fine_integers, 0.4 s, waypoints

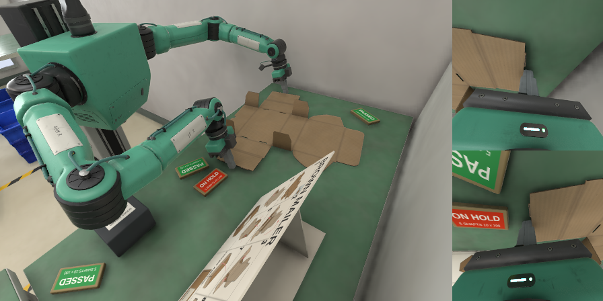R 564 -111 797, 32 -6 -95, 14 99 -2, 0. L 688 445 800, 31 -8 -95, 30 95 1, 0. Base. Camera 741 -627 1339, -26 71 -66, 95 29 -7
56416,-11074,79742,1924,28081,-572,0,68840,44459,79990,4364,27847,-514,0,0,0,0

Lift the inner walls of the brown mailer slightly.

56441,-9362,82466,3683,26844,-28,40,68247,42728,82563,2484,27096,-1331,0,5,-9,-6
